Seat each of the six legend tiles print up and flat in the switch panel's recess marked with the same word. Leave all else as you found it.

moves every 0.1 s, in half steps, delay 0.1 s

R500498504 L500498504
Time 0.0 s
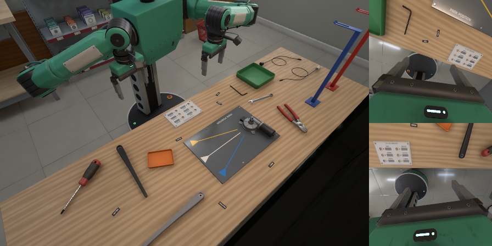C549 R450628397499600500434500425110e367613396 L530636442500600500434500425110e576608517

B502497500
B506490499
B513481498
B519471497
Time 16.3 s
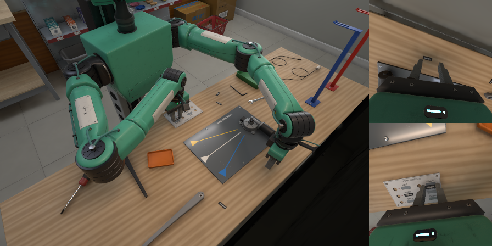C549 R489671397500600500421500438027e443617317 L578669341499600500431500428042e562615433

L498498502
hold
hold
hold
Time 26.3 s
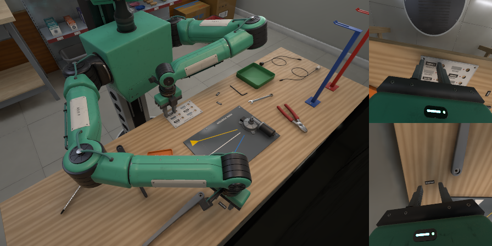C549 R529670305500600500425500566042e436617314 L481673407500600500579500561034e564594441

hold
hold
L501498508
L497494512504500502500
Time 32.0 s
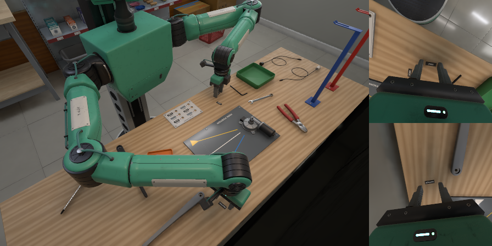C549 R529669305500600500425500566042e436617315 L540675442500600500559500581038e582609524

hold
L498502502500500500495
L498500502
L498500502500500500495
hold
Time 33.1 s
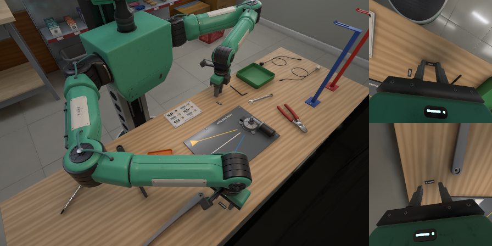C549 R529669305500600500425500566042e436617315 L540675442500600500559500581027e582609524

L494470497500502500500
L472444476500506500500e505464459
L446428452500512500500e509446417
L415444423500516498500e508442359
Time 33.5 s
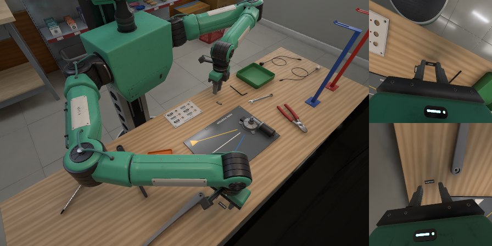C549 R529669305500600500425500566042e436617314 L536666439500600500562501579027e582605521

L393474401500518500500e501454317
L383496391500520500500e483466301
L387512397500520502500
L413536423498518502500
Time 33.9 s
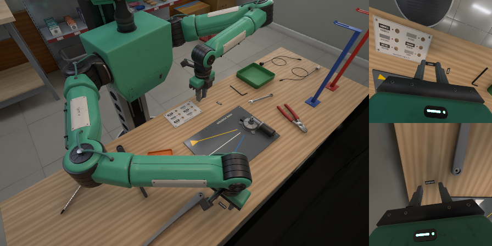C549 R529670305500600500425500566042e436617314 L514662417501600501572499569027e582594485

L444554453498516502500
L472546478498512500500
L492528495498506500500
L498512502
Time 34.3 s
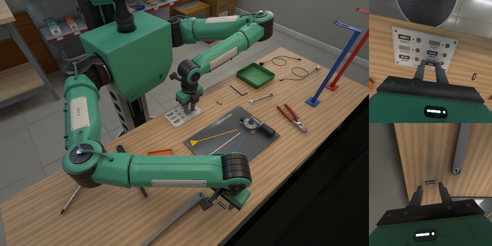C549 R529670305500600500425500566042e436617314 L504671408500600500579499561027e576598462

L500504502
hold
hold
hold
hold
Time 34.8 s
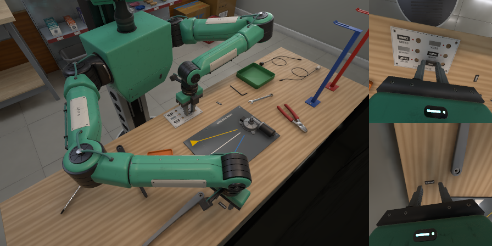C549 R529669305500600500425500566042e436617314 L504672408500600500579500561027e577599461

L500498504
hold
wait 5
L500506504
L500510504
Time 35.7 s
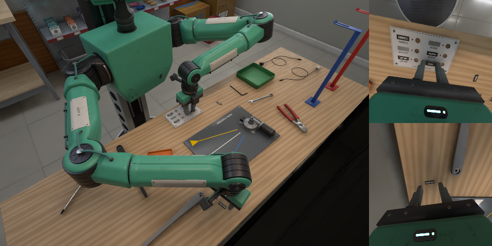C549 R529669305500600500425500566042e436617314 L504672408500600500579500561027e577599462

L500508504
L498504502500500500510
L498502502500500500507
hold
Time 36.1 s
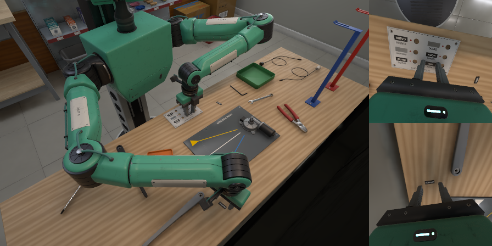C549 R529669305500600500425500566042e436617314 L504674409500600500579500561037e577600462

hold
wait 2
L496498500
L494498499
L494498497
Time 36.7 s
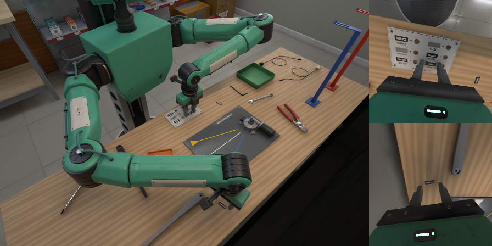C549 R529669305500600500425500566042e436617314 L504674408500600500579500561034e577600462

L494498497
L498498502
L502496506
L499494510504500504500
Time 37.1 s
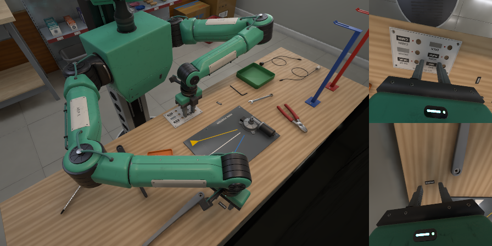C549 R529670305500600500425500566042e436617314 L503674408500600500579500561034e576600460

L489492513509500507500
L475496508511500509500
L464500501511500507500
L472502496e490504473
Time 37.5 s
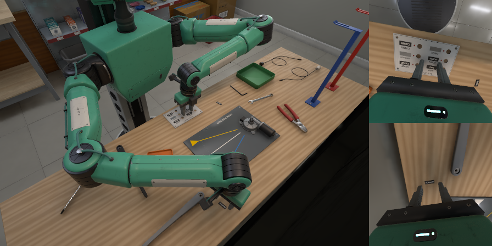C549 R529669305500600500425500566042e436617314 L500673410495600507579500561034e576601460

L488502495502500502500e495498488
L499500494
L506500496
L500498502
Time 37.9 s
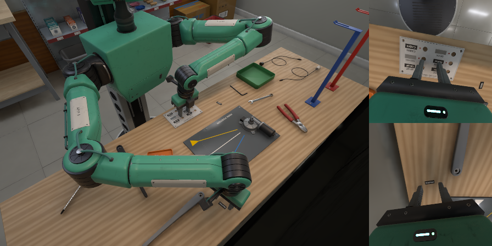C549 R529669305500600500425500566042e436617314 L497673408493599509579500561034e575601456

L495498508
hold
hold
hold
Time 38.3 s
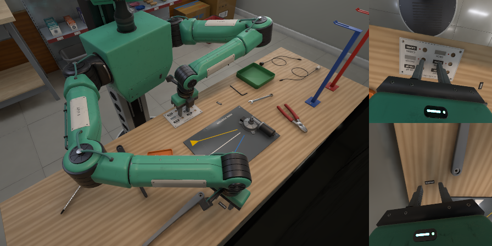C549 R529669305500600500425500566042e436617314 L497673409493599509579500561034e575601456

L498486502498502500500
L504472504498510500508
L529452514498532498500
L560438527496558498500
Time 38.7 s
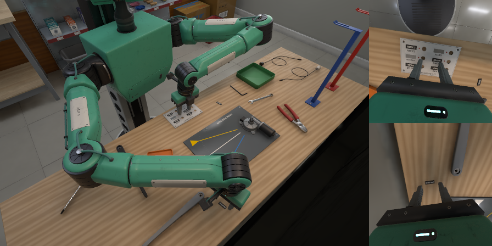C549 R529670305500600500425500566042e436617314 L498669409494599508583500556042e575600457

L596450540494580499500
L620476548494592499500
L629496551494594499500e534534642
L623508550494594499500e521538637
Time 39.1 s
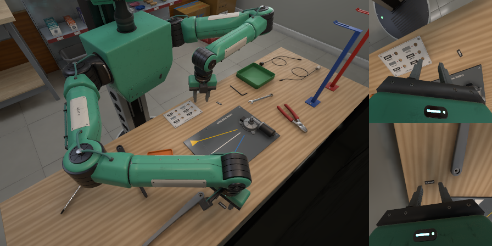C549 R529669305500600500425500566042e436617314 L520661417499600505600501498042e582600479

L598526540494590501500e511544611
L569542528494582501500e505546580
L535538515496556500500e502532542
L510524505498530500500
